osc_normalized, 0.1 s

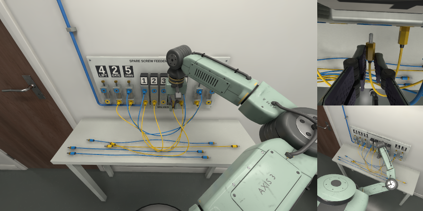R 712 -72 192, 13 0 -99, 2 -100 0, 12. Base. Head 0 38. Camera 242 0 560, 79 0 -61, 0 -100 0

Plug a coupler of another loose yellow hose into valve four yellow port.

[0.022, -0.005, -0.013, 0.000, 0.000, 0.000, 1.00, 0.000, 0.000, 0.000, 0.000, 0.000]
